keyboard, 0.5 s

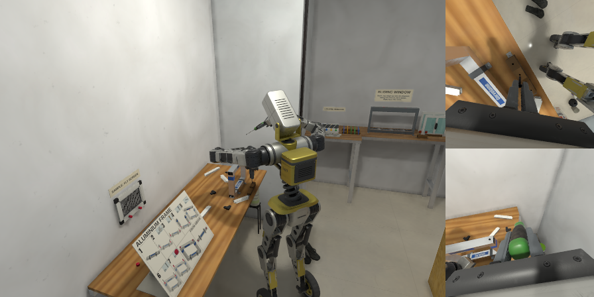R 245 651 1945, -69 57 44, 45 -14 88, 28. L 152 956 1708, 0 100 0, 40 0 -92, 8. Base. Camera 1061, -2 39 92, 100 6 0

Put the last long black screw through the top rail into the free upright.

R> x28 L> a15 r67 s10 q1 x7
